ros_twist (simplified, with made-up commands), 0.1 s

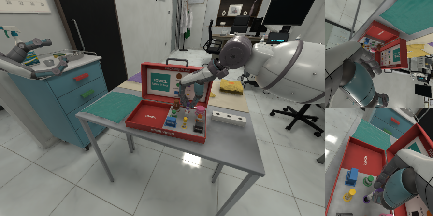R 716 -174 130, 0 0 -100, 67 74 0, 8, tips 22 44 153, 30 73 155, 5 72 154. L 779 319 336, 62 -73 27, 31 55 77, 52, tips 21 -22 153, 30 -94 155, 6 -94 154. Base. Head -6 36. Camera 266 -8 443, 80 -9 -59, -11 -99 0

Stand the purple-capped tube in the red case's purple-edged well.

right_twist: {linear: {x: 0.000, y: 0.000, z: 0.000}, angular: {x: 0.00, y: 0.00, z: 0.00}}
right_gripper: {position: 0.000}
right_thumb: {thumb_x: 0.000, thumb_y: 0.000, thumb_z: 0.000}
right_index: {index_x: 0.000, index_y: 0.000, index_z: 0.000}
right_middle: {middle_x: 0.000, middle_y: 0.000, middle_z: 0.000}
left_twist: {linear: {x: 0.000, y: 0.000, z: 0.000}, angular: {x: 0.00, y: 0.00, z: 0.00}}
left_gripper: {position: 0.052}
left_thumb: {thumb_x: 0.000, thumb_y: 0.000, thumb_z: 0.000}
left_index: {index_x: 0.000, index_y: 0.000, index_z: 0.000}
left_middle: {middle_x: 0.000, middle_y: 0.000, middle_z: 0.000}
cmd_vel: {linear: {x: 0.000, y: 0.000}, angular: {z: 0.00}}
head: {pan: 0.00, tilt: 0.00}
